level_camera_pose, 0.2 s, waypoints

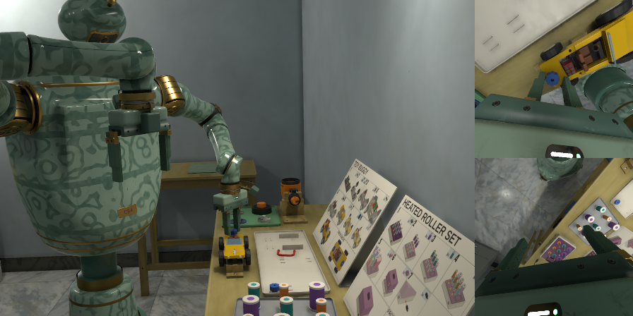R -194 182 941, 0 100 0, 63 0 78, 110. L -35 490 1482, 1 100 -1, -67 0 -74, 33. Base. Camera 569, -1 17 98, 100 4 0
R452546485500600500563500578110 L491623620501600499433500426033 B500500500

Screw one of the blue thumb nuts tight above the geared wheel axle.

L491623621501600499473499404039
